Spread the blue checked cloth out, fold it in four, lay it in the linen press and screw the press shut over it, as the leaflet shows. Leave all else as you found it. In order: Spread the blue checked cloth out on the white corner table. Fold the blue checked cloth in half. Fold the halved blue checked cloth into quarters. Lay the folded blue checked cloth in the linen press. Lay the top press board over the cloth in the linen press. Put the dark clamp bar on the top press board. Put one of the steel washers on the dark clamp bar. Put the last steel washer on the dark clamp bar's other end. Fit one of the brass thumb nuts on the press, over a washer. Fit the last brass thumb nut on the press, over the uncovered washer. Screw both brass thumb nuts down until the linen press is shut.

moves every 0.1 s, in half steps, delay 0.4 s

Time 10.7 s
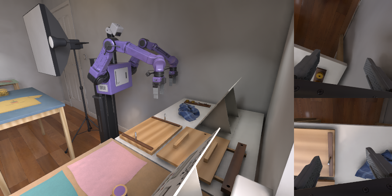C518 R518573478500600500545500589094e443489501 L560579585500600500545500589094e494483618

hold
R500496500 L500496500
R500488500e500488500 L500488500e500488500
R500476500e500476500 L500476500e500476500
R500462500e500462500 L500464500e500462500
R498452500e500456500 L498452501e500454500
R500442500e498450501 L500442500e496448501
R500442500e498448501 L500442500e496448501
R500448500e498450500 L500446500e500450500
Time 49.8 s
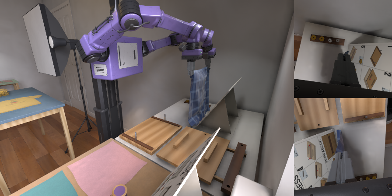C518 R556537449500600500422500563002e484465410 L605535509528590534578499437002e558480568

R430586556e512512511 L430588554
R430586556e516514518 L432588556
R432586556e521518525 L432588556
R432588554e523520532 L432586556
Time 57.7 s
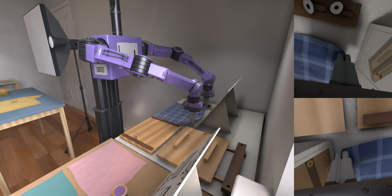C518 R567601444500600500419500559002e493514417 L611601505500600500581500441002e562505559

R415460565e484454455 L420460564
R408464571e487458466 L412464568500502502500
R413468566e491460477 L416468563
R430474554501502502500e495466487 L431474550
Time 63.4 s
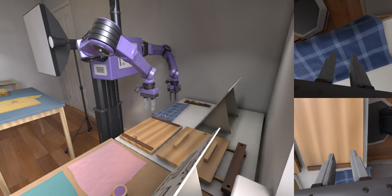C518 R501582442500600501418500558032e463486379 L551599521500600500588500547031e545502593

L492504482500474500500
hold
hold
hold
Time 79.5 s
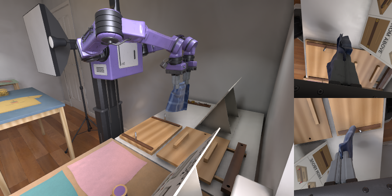C518 R536549433507599508424500565004e463480380 L555549455493600493576501436003e562484540

R440550406 L440550406
R451564437 L451566437
R462574469 L464576469
R466574504e479534493 L466576504e498540489
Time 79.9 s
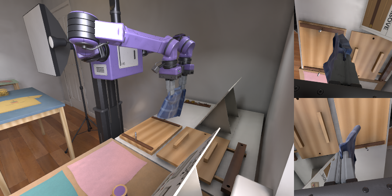C518 R525552412507599508424500565004e445484371 L544552434493600493576501435003e557486518

R461568528 L463572528
R451562544 L451566544
R444558549 L443562551
R437562551 L436564553e509518512
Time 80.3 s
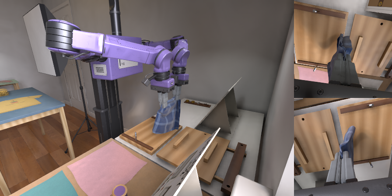C518 R516565401506599508424500565004e436490369 L535564423494600493576500436003e553492508

R436564553e490518498 L438566553e506524510
R438568553500500500500e496510499 L438570553e503528507
R443568552e496534501 L441572552e501530504
R446566549e494544501 L443570551
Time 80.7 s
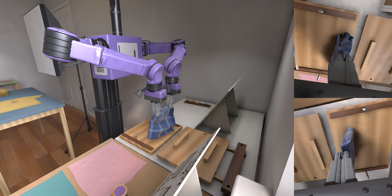C518 R507576409506600508424500565004e433494368 L526576431494599492576500436003e555496511

R449564544 L448566546
R454558539 L454560541
R459554536 L459558536
R467546529 L467548529
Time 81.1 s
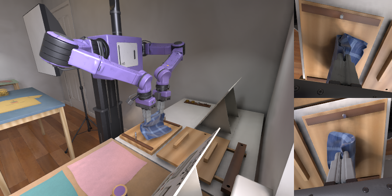C518 R496589418506599508424500564004e431500368 L515589440494599492576500436003e555501512

R476536523 L476538523e495524497
R482528516 L481530518e496522499
R485522513 L484524515e496518499
R491514510 L490516510
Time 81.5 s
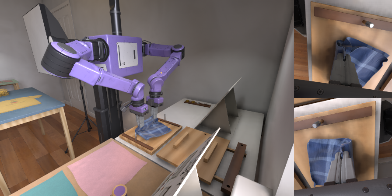C518 R488600425507599508424500564004e432505368 L506600447494599492576500436003e554506511

hold
R500502502 L499504504
hold
hold
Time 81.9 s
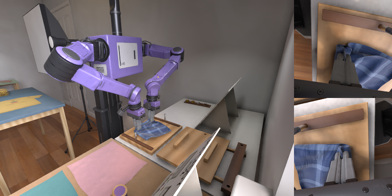C518 R484605428507599508424500564004e433508369 L503605450493599492577500436003e553509510

hold
R505480497503500505500 L504480499505500505500
R508458494508500510500 L510458494508500510500
R513430489513500515500e487464495 L515432489513500515500e511470513
R515414487516500520500e485460494 L515414487516500518500e511466513
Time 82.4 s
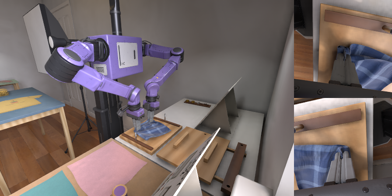C518 R484605428507599508424500564004e433508369 L502605450494599492576500436003e553509510

R515402489517500522500 L515402489518500521500e508462508
R512398491517500522500 L512398493518500521500e508458510
R507396496518500521500 L507396496518500521500e505458505
R502396499516500520500 L502396499518500521500
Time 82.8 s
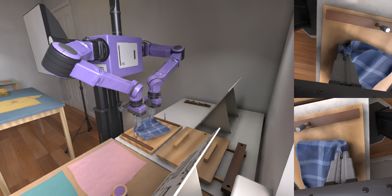C518 R486594427499599515424490564004e431502368 L504594449485599499576511436003e555504512

R500400500514498520500 L500400500516502518500
R500406500514498518500e498470501 L500406500515502516500e498464500
R500426500511500513500 L500428502511500513500
R500450502508500510500 L500452502508500510500
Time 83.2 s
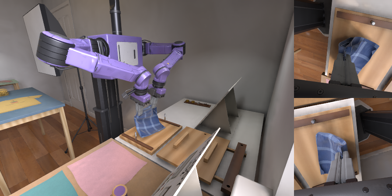C518 R487576426486596525427473562004e429494368 L506576448473596509574527438003e556496514

R500474502 L500474502505500505500
hold
R500498500
hold
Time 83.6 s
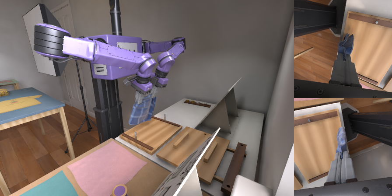C518 R487561426478592532429463560004e428489368 L506561448465592516571538440003e556490514

hold
hold
hold
hold
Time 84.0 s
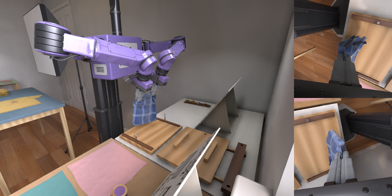C518 R487560426477592533429461559004e429489368 L506560448464592517570539441003e556490514

L500500500
hold
hold
hold
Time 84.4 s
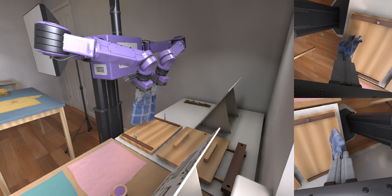C518 R487560426477592533429461559004e429489368 L506560448464592517570539441003e556490514

hold
hold
hold
hold
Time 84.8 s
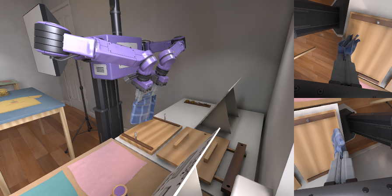C518 R487560426477592533429461559004e429489368 L506560448464592517570539441003e556490514

hold
hold
hold
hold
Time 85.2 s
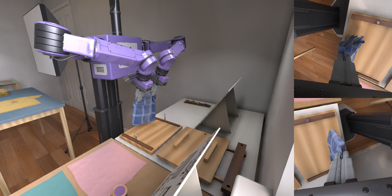C518 R487560426477592533429461559004e429489368 L506560448464592517570539441003e556490514

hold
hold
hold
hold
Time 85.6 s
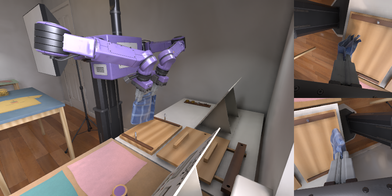C518 R487560426477592533429461559004e429489368 L506560448464592517570539441003e556490514

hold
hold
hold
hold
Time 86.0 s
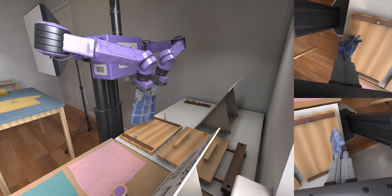C518 R487560426477592533429461559004e429489368 L506560448464592517570539441003e556490514

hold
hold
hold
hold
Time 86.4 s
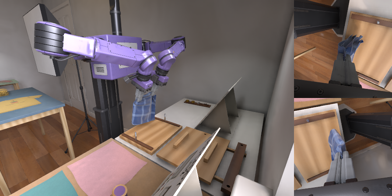C518 R487560426477592533429461559004e429489368 L506560448464592517570539441003e556490514

R482504514503500505500 L484504517503500505500
R464508531508500510500 L466508533508500510500
R446510547513500515500 L446510549513500513500e504516507
R436512555514500518500 L438512555515500516500e506522510
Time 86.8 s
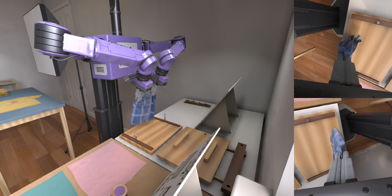C518 R487560426477592533429461559004e429489368 L506560448464592517570539441003e556490514

R439522552512500517500 L441522552513500515500
R451532542511500513500 L453532543511500513500
R472544524 L471544526508500508500
R490550510503500505500 L491550510
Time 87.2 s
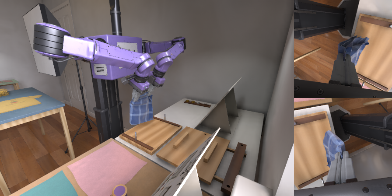C518 R479562433470587538433452557004e428491368 L497562455458588523567547443003e557492515

R511546488500500500500 L512546491500500500500
R531538474499500498500e518516500 L533538475497500497500e496528493
R543528463495500495500e516512500 L545528463495500495500
R551526456494500492500 L553526457494500492500
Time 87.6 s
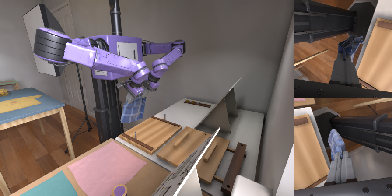C518 R472569439465583543436446554004e429494368 L491569461452583528564555446003e557497515

R554532453490500490500 L555532455492500490500
R556538453489500487500 L555538455489500487500
R554546455487500485500 L554544455487500485500
R552550454487500485500 L553548457487500485500e490522483
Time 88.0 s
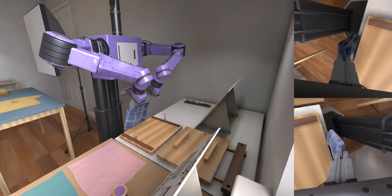C518 R479575433467585541435448555004e433496368 L498575455454585525566552445003e556501513

R549554456485500484500 L551554458488500483500e490528490
R549554458485500484500 L548556460486500482500
R546554461486500482500 L545556463486500482500
R543554465486500482500e512522503 L543556467486500482500
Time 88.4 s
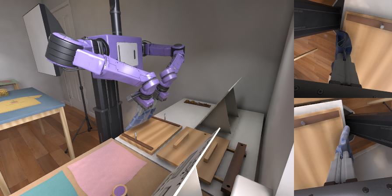C518 R489583425474590535431458558004e437498368 L508583447461590519569542442003e554504510

R538554468486500482500e511528505 L540554468485500484500
R536552469485500484500 L538550470485500484500
R531546472487500485500 L533544473487500485500
R528540476489500485500 L530540478489500485500
